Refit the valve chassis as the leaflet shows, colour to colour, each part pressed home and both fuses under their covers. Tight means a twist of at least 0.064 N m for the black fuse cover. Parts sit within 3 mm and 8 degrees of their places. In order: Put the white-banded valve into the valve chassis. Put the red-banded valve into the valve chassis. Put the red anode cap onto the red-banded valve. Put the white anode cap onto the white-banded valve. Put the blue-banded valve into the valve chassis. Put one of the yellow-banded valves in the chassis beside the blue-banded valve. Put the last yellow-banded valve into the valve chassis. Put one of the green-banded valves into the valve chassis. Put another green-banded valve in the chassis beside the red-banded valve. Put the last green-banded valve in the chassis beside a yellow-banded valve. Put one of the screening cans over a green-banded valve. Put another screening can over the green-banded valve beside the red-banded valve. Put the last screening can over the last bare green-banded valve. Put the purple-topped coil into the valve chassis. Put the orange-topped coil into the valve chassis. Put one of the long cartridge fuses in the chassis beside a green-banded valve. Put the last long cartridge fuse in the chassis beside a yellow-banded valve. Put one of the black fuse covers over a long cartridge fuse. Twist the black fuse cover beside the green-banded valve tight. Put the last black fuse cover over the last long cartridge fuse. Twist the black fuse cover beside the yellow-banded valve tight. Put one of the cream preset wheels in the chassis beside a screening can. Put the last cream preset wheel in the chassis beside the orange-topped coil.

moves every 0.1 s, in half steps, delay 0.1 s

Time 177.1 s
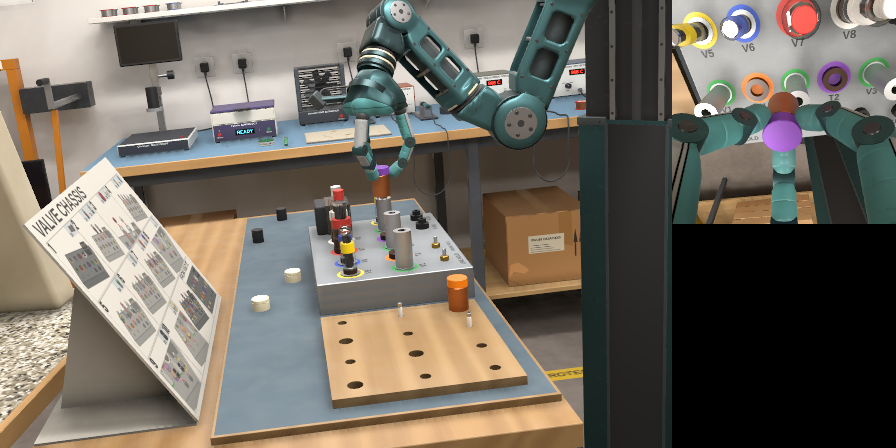C515 R512560563499600500557500582022t500480651i516509652m483510651e571547576

R507540556502490499500t500518492i479486487m521487487
R505548535500476500500t500515493i481488489m519488489
R504550520500470500500t500514493i483489490m517489490
R500548510503476500500i483489490m517489490
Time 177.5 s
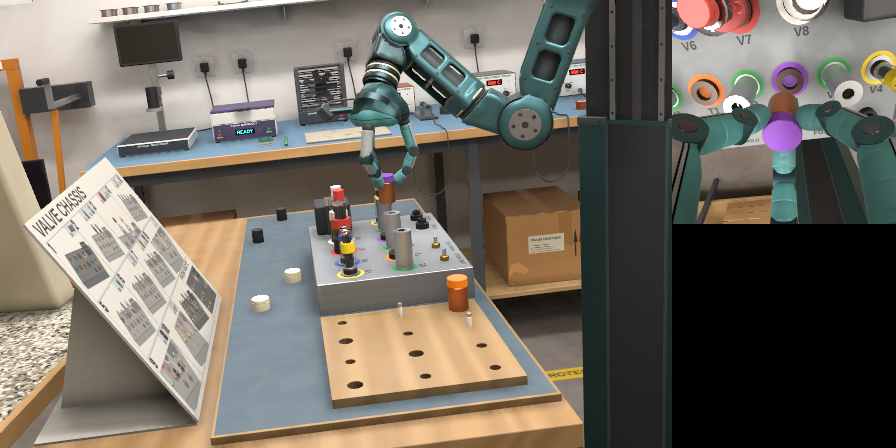C515 R514568576500600500552500586022t500480652i516509652m483510652e576549580

R500542503503486500500i483489490m517489490
R500524500500494500500i483489490m517489490
Ri483489490m517489490
Ri483489490m517489490
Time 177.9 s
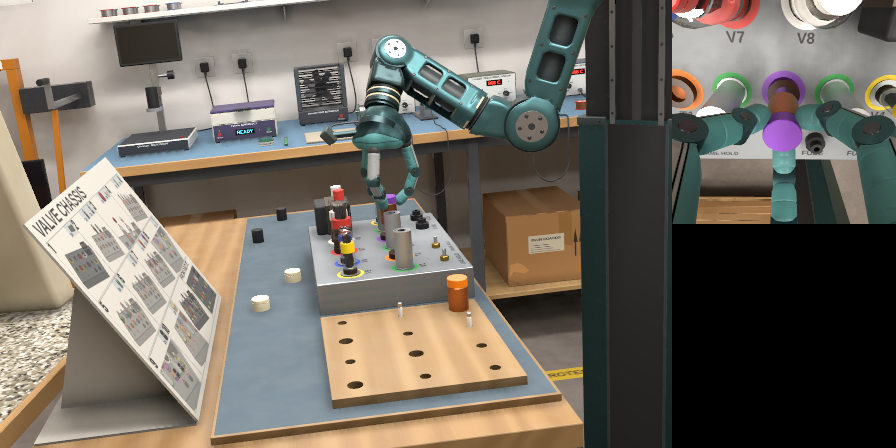C515 R514576578500600500541500591023t500480652i516509652m483510652e578549580

Ri483489490m517489490
R500500500i483489490m517489490
R500508500i483488490m517489490
R500516500i483488490m517489490
R500518500i483488490m517489490
